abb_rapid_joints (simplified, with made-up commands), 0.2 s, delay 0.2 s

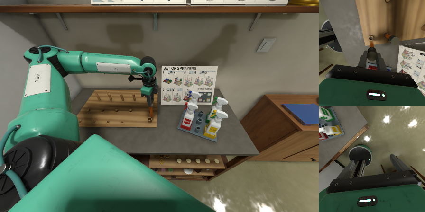R joints -9 130 25 112 131 -87 33, 450 -365 1294, 0 0 -100, 0 -100 0, 110. L joints 108 62 -109 120 -84 84 -24, 490 303 1065, 0 1 -100, 99 17 0, 27. Torso joints 696. Base. Head 29 46. Camera 123 40 1489, 61 34 -72, 49 -87 0
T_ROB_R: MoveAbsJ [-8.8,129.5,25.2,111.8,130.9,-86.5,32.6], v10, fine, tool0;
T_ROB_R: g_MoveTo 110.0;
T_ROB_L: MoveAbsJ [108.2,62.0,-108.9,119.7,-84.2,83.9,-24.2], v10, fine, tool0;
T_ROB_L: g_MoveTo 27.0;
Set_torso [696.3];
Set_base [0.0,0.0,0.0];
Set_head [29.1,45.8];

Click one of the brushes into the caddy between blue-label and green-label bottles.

T_ROB_R: MoveAbsJ [-8.7,129.5,25.2,111.9,130.9,-86.5,32.6], v10, fine, tool0;
T_ROB_L: MoveAbsJ [108.4,47.8,-105.8,108.2,-79.2,84.7,-22.1], v300, fine, tool0;
T_ROB_L: g_MoveTo 0.0;
Set_base [0.1,0.0,0.0];
